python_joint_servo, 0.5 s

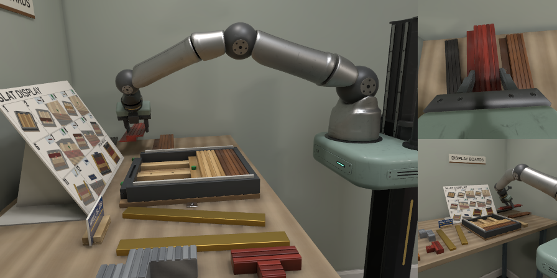R joints -2 64 -26 53 -16 60 -91, 725 -251 929, -1 -61 -79, -100 1 0, 55. Torso joints 526. Base. Camera 598 884 1150, -11 -97 -23, -99 12 -3
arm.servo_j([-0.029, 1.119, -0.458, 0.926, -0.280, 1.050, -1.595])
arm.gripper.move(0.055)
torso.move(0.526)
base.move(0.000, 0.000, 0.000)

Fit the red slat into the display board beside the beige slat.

arm.servo_j([-0.220, 0.907, -0.517, 1.141, -0.286, 1.116, -1.539])
arm.gripper.move(0.045)
